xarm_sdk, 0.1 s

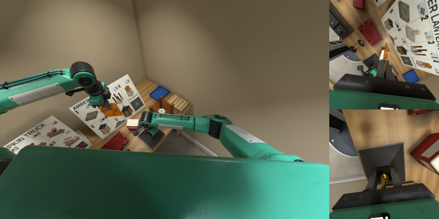R 403 120 57, 0 0 -100, 58 81 0, 35. L 432 321 327, 0 0 -100, 98 17 0, 2. Base. Camera 125 7 802, 54 3 -84, 6 -100 0
right.set_servo_cartesian([403.3, 119.5, 57.4, -179.7, -0.1, 144.5])
right.set_gripper_position(273)
left.set_servo_cartesian([431.9, 320.8, 326.8, 179.9, -0.2, 100.0])
left.set_gripper_position(18)
base.move(0.0, 0.0, 0.0)

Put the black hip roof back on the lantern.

right.set_servo_cartesian([404.2, 120.4, 63.5, -179.8, 0.0, 144.4])
right.set_gripper_position(196)
left.set_servo_cartesian([431.9, 320.7, 327.1, 179.9, -0.2, 100.0])
left.set_gripper_position(0)
